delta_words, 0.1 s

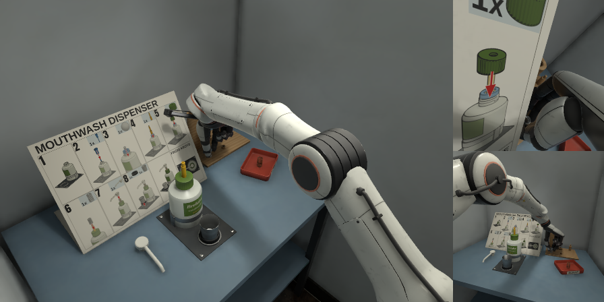R -40 688 884, 0 100 -1, 18 1 98, 15, tips 22 48 176, 34 85 178, 8 84 178, -14 57 94, -30 56 84. Camera 733, 2 62 79, 100 -3 0

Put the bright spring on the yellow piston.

R close 7t500503500i500494500m500495500l500500500
